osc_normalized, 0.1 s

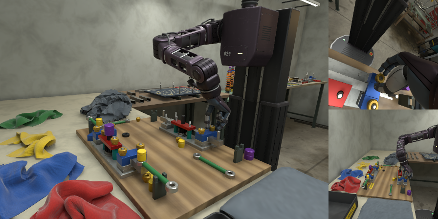R 336 100 89, 20 -6 -98, -94 26 -21, 25, tips 12 20 105, 20 58 105, 5 57 105, -8 34 49, -18 34 45. Base. Camera 879 545 319, -58 -78 -25, -81 59 3

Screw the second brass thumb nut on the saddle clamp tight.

[0.004, -0.004, -0.005, 0.004, 0.001, 0.314, 0.38, 0.000, 0.000, 0.000, 0.000, 0.000, 0.000, 0.000, 0.000, 0.000, 0.000, 0.000, 0.000, 0.000, 0.000, 0.000, 0.000, 0.000, 0.000]
